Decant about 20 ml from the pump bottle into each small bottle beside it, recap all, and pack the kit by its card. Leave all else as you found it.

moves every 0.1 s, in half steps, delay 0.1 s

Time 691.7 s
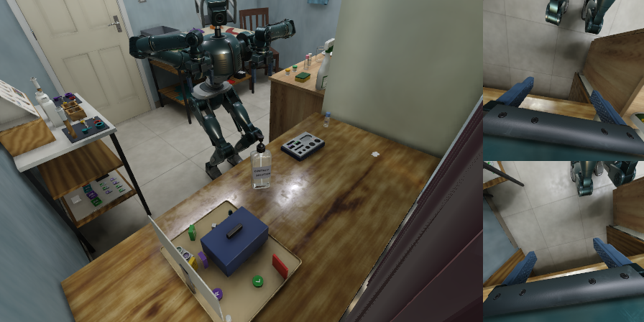C541 R445622533500600500574500567110e374579556 L519631572500600501575499566110e559585635

hold
B501499500
B502496500
B504492501
B506487501
B508482502
B510478502
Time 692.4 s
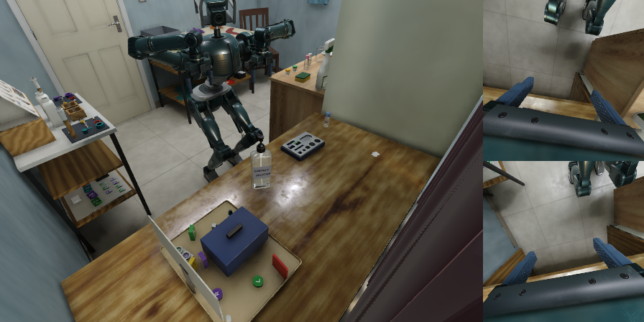C541 R443622528500600499574500567110e372579551 L518631567500600501575499566110e556585630

B512475502
B513473502
B515469503
B516467504
B517464504
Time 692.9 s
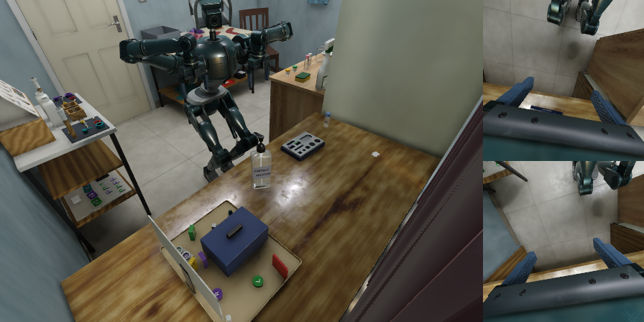C541 R438622513500600500573500568110e366579535 L512631552500600501574499567110e550585616

B518463503
B519461503
B519461504
B519461504
B519460504
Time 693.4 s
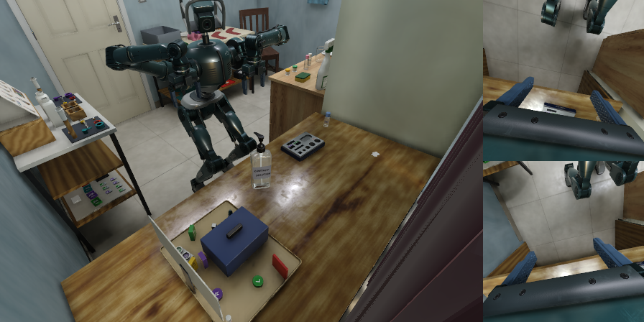C541 R432622494500600500573500569110e359579513 L506631534500600501573499568110e542585596

B518461503
B518462503
B517465503
B516467504
B515469503
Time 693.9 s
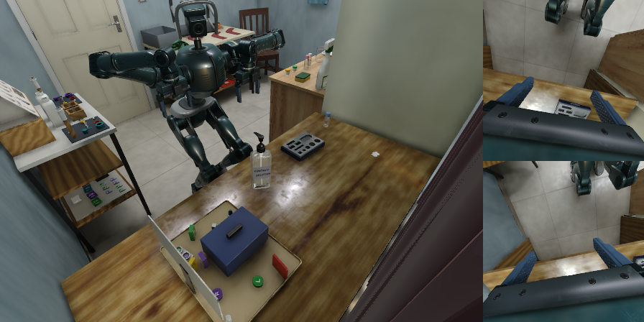C541 R425622474500600500572500570110e353579492 L499631515500600501573499569110e535585578

B513472502
B512475502
B510479502
B508483502
B506487501
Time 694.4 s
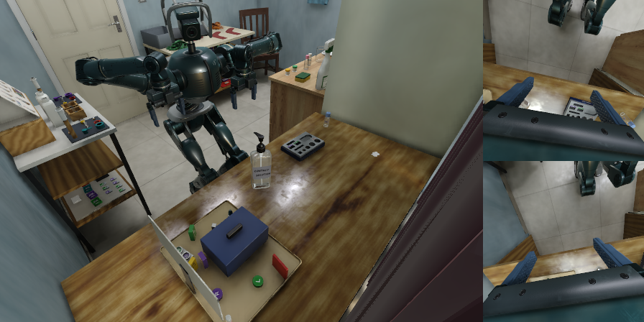C541 R421622460500600500571500570110e349579478 L494631502500600501572499569110e530585566

B504491501
B502495501
hold
hold
hold
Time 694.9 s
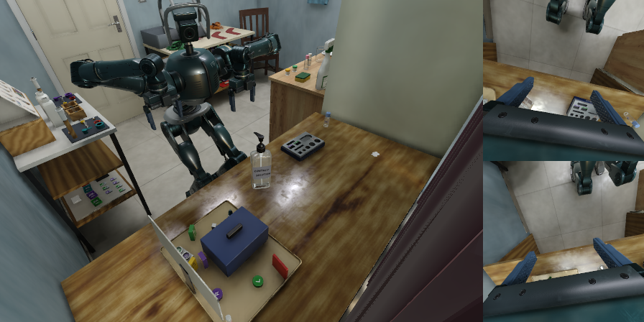C541 R420622457500600500571500571110e348579476 L493631499500600501572499570110e529585564

hold
hold
R500496500 L500496500
R500488500e500490500 L500490500e500490500
R500478500e500478500 L500478500e500476500
R500468500e500466500 L500466500e500464500
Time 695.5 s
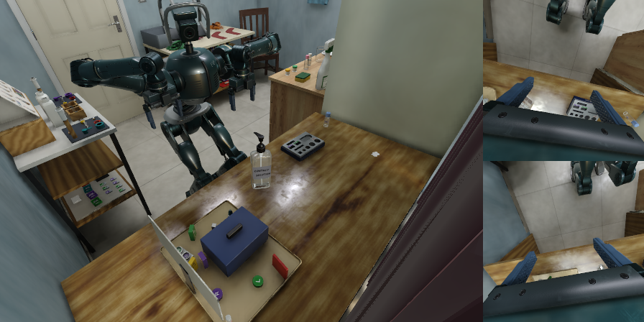C541 R420619457500600500571500571110e348577476 L493628499500600501572499570110e529583564

R500460500e500460500 L500458500e500460500
R500448500e501454503 L500448500e498454499
R500448500e501454503 L500450500e498456499
R500454500e500456500 L500454500e500458500
R500460500e500458500 L500460500e500458500
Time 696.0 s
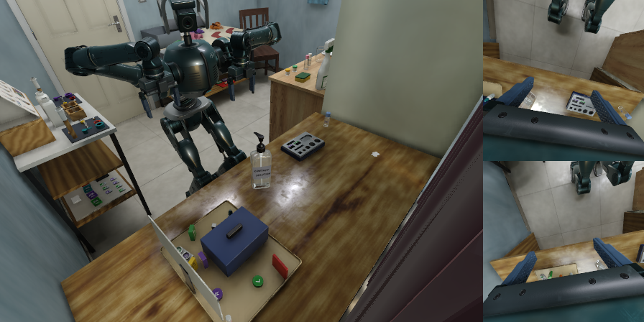C541 R420607457500600500571500571110e348566476 L493616499500600501572499570110e529572563

R500460500e500458500 L500458500e500458500
R500460500e500460500 L500460500e500460500
R500460500e500460500 L500462500e500460500
R500460500e500460500 L500460500e500460500
R500460500e500460500 L500460500e500460500
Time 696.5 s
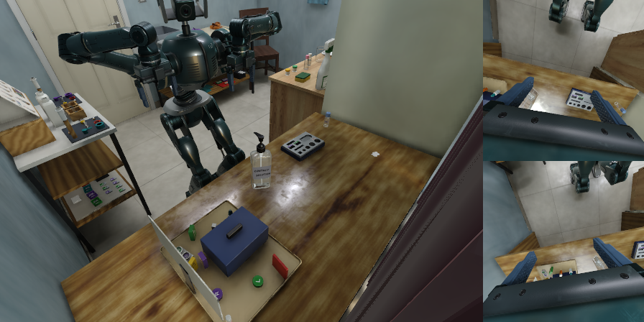C541 R420597457500600500571500571110e348555476 L493606499500600501572499570110e529561564

R500460500e500460500 L500460500e500460500
R500464500e500462500 L500464500e500460500
R500462500e500462500 L500460500e500460500
R500458500e500460500 L500458500e500460500
R500458500e500460500 L500458500e500460500
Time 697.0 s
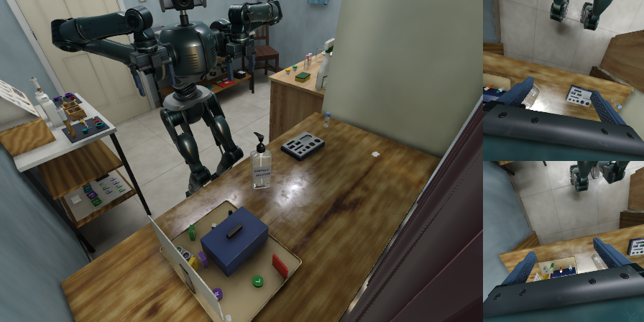C541 R420586457500600500571500571110e348544476 L493595499500600501572499570110e529551564

R500462500e500460500 L500462500e501460498
R500462500e500458500 L500462500e501460498
R500460500e500458500 L500460500e500458500
R500460500e500460500 L500460500e500460500
R500462500e501462498 L500462500e500460500
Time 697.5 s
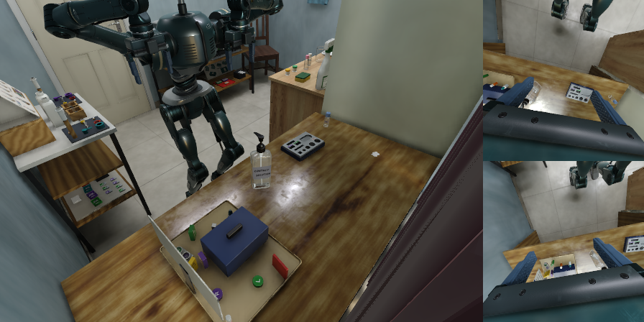C541 R420574457500600500571500571110e348534476 L493584499500600501572499570110e529540564

R500470500e499464497 L500470500e503464499
R500480500e499474497 L500480500e503472499
hold
R500498500
hold
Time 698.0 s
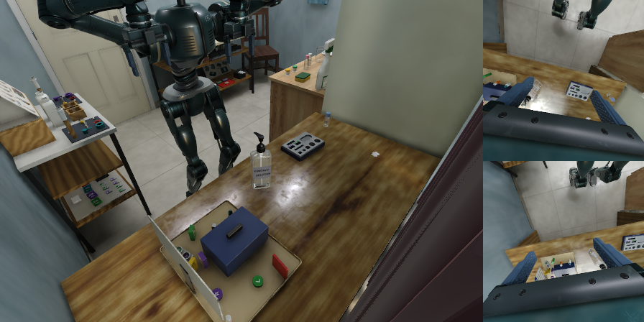C541 R420571457500600500571500571110e348528476 L493580499500600501572499570110e529535564

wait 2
L500498500
R499500497
R498502495499502497500
R493506491499504497500
R489508485500508496500e488508504
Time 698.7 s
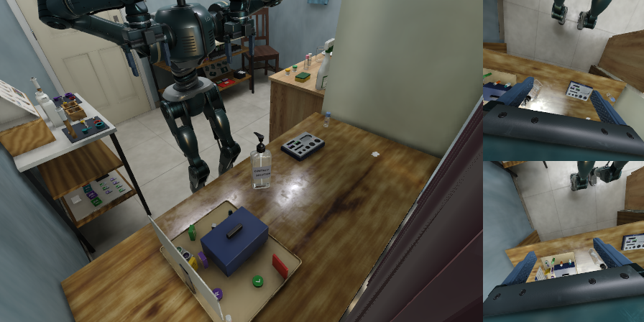C541 R420571456502600499571500570110e347530475 L493580499500600501572499570110e529534564

R484512479498510495500e482510508
R484516475497512492500e478518507
R483522472497512492500e477526504
R480526469497512490500e475534503
R481530467497514490500e475536503
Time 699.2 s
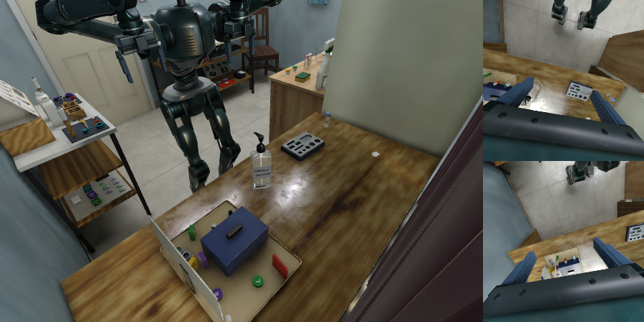C541 R416576450507600497578496563110e341535477 L493580499500600501572499570110e529534564

R483536466498514489500e475540503
R487542467498512489500e478544500
R491548467498512489500
R499552470496510488500
R506556472496508488500e490556492
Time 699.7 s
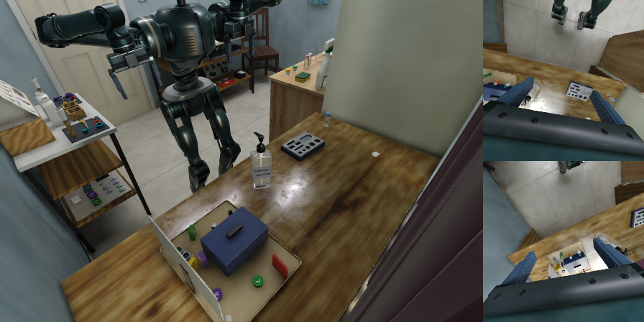C541 R412588440519598493584488553110e336547477 L493580499500600501572499570110e529534564

R516556476497504490500e498560484
R527558480497502490500e505556481
R536558484495498490500e510550480
R545556489495496492500e517548477
R552550492495494492500
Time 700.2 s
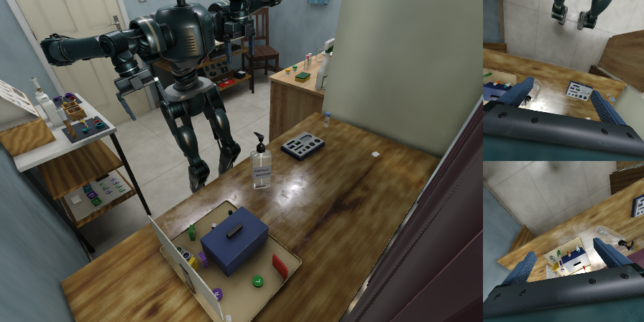C541 R420602435528596490583482553110e338562472 L493580499500600501572499570110e529534564

R560548495492490493500
R565540499490488494500e534542468
R568534502489486496500e537522471 Le499496502
R569528505489484496500e537508469
R571524506486482497500e539506470
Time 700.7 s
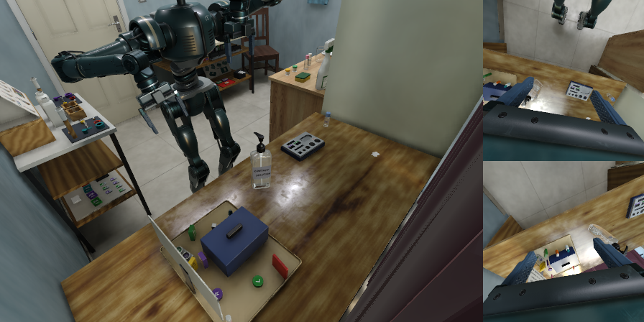C541 R434612434533593486577482561110e346570464 L493580499500600501572499570110e529534564

R567520509485482499500e541500471
R557516509485484499500e539500476
R551510507485486499500e538496478
R547508507485486501500e533490481
R540504507485486501500e527488485
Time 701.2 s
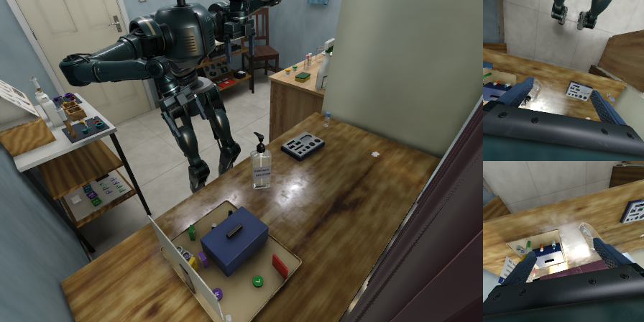C541 R450616436537591480567490574110e357569458 L493580499500600501572499570110e529534564

R534502507487488501500e527492487
R528502504489490500500e521490489
R523500502491492501500e516490491
R516500502493494502500e514490492
R510500502496496500500e510494495
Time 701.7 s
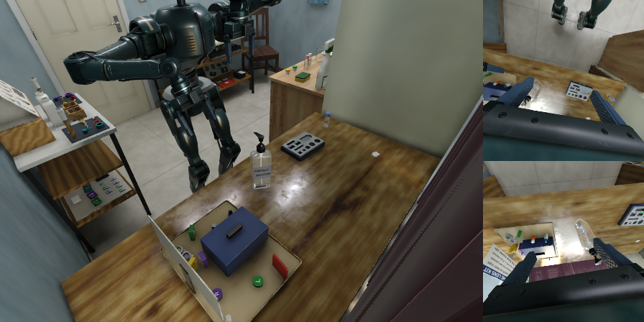C541 R458617438538589473559499581110e362567455 L493580499500600501572499570110e529534564

hold
R502500501
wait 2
R500500500500500500460
R500500500500500500460
R500500500500500500460
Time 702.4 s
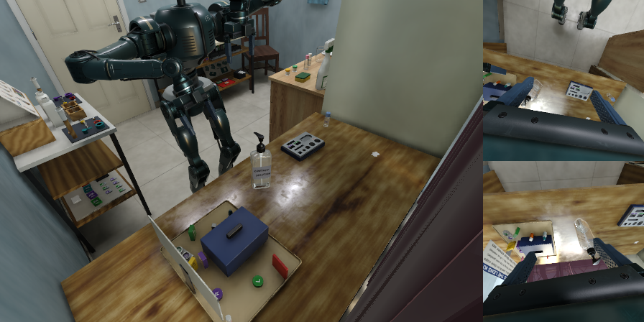C541 R459617438538588473558500581105e363567455 L493580499500600501572499570110e529534564

R500500500500500500460
R500500500500500500460
R500500500500500500468
hold
hold
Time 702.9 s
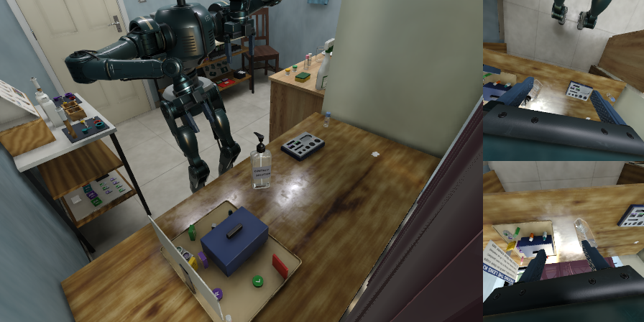C541 R459617438538588473558500581060e363567455 L493580499500600501572499570110e529534564

hold
hold
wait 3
B501497500
B503493500
B506488500
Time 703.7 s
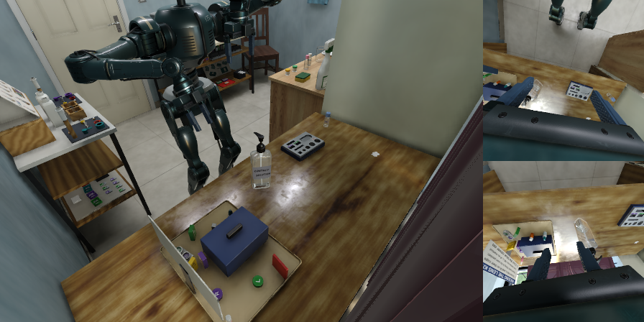C541 R459617437538588473558500581050e362567454 L493580498500600501572499570110e528534563

B508484500
B510479500
B511476500
B513472500
B514469500
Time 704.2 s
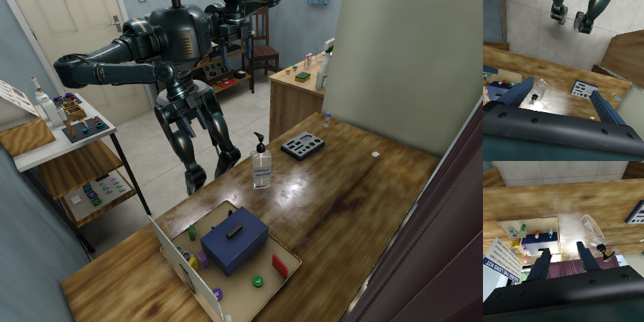C541 R454617424538588473558500581050e358567442 L488580484500600501572499570110e524534551

B516466500
B517464500
B517463500
B518461500
B518461500
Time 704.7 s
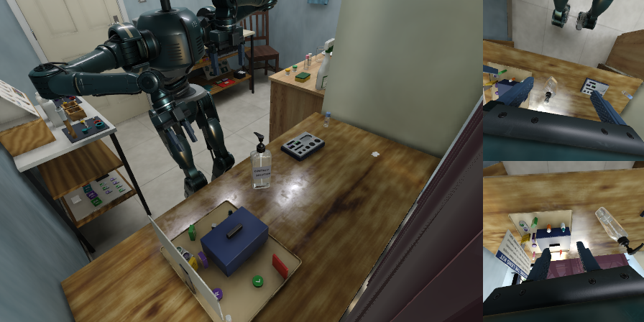C541 R446617403538588473558500581050e351567423 L480580464500600501572499570110e517534531

B518461500
B518462500
B518462500
B517464500
B516466500
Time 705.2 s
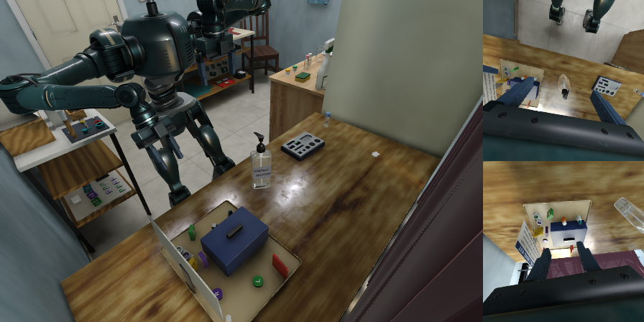C541 R439617383538588473558500581050e343567402 L472580444500600501572499570110e509534511

B514469500
B513472500
B511475500
B510479500
B508483500
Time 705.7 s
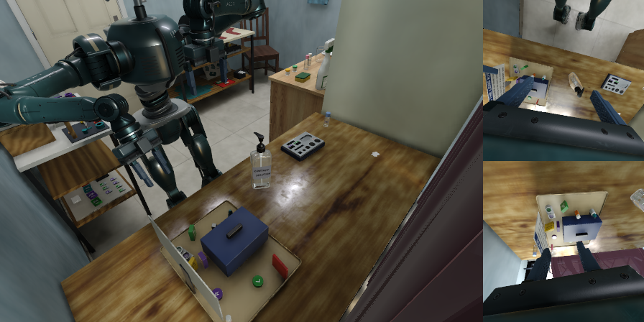C541 R433617369538588473558500581050e338567387 L467580430500600501572499570110e503534496

B506487500
B504492500
B502496500
hold
hold
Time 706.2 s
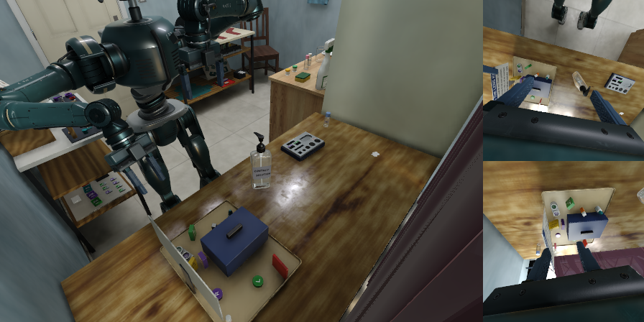C541 R432617366538588473558500581050e336567383 L466580427500600501572499570110e502534492

hold
hold
R503490475505514508500
R507476449513532516500
R513462426523546524500
R515456416529554526500
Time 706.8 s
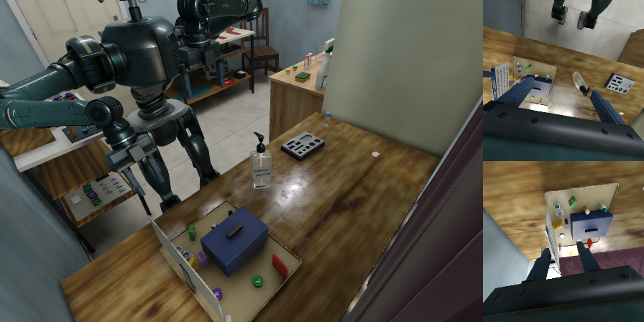C541 R433613357524594475573499568050e346564380 L466580427500600501572499570110e502534492

R516454418529554524500
R516458425529552520500
R516460431527548514500
R513464439524542511500
R508474458517528506500
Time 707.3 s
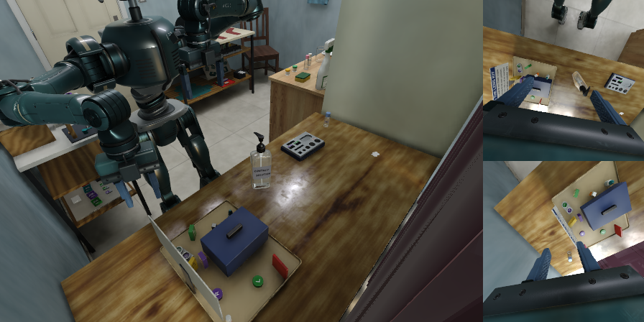C541 R437603340502600495594500534050e374558379 L466580427500600501572499570110e502534492

R503490482507514503500
hold
R499500497
hold
hold
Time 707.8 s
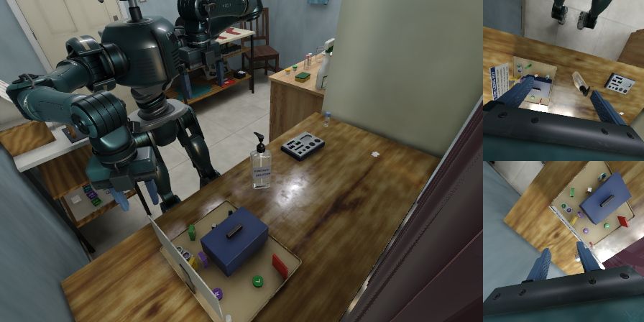C541 R438601336500600500597500525050e378557380 L466580427500600501572499570110e502534492

R500504500 L500504500
R498516499e498512499 L500516500e500516500
R498532499e500530500 L500532500e500532500
R501546498e500544500 L500546500e500544500
R501554498e498548499 L500554500e503548499
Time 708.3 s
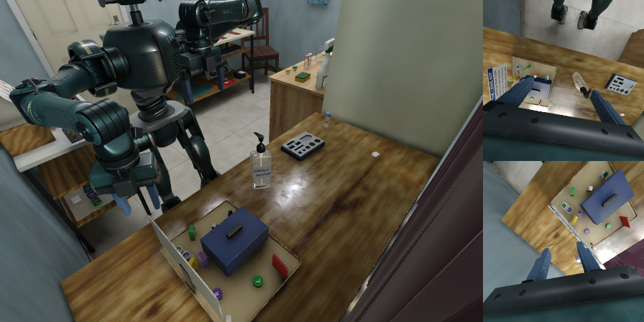C541 R438608336500600500597500525050e378563380 L466588427500600501572499570110e502540492

R500552500e498546499 L500550500e503546499
R500540500e498540499 L500540500e500540500
R500538500e500538500 L500538500e500538500
R500536500e500538500 L500536500e498538499
R500540500e500540500 L500540500e500540500
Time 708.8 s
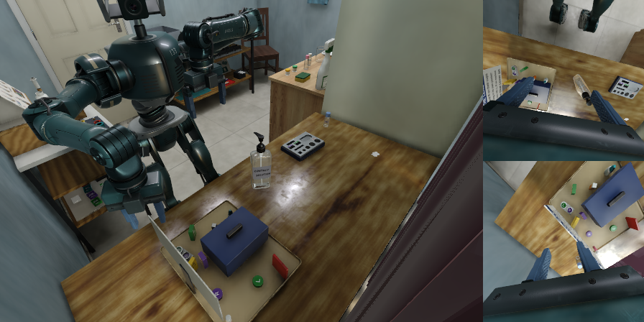C541 R438618336500600500597500525050e378574379 L466598427500600501572499570110e502551492

R500540500e500540500 L500540500e500540500
R500538500e500538500 L500538500e500540500
R500530500e500534500 L500530500e497536501
R500518500e502526501 L500518500e496526500
hold
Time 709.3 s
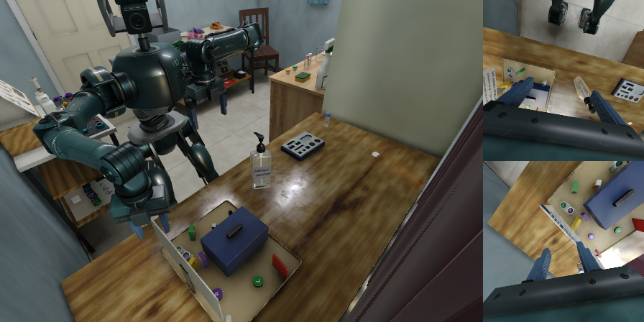C541 R438627336500600500597500525050e378583380 L466606427500600501572499570110e502560492

hold
hold
hold
L500502500
B503499500
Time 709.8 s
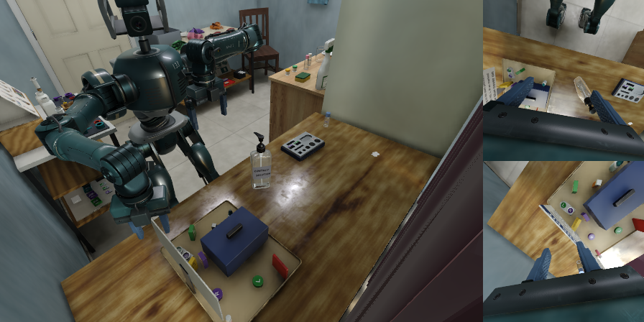C541 R438627336500600500597500525050e378583380 L466606427500600501572499570110e502560492

B513495500
B526490500
B538484500
B548480500
B555477500
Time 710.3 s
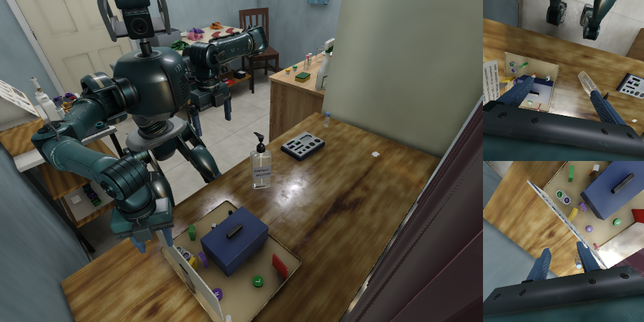C541 R445627319500600500597500525050e384583365 L473606410500600501572499570110e508560478

B559476500
B559476501
B556477501
B550479500
B542483500
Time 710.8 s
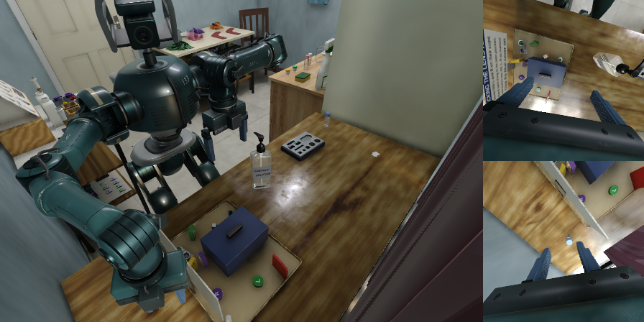C541 R457627292500600500597500525050e396583335 L484606383500600501572499570110e520560448

B530488500
B518493500
hold
hold
hold
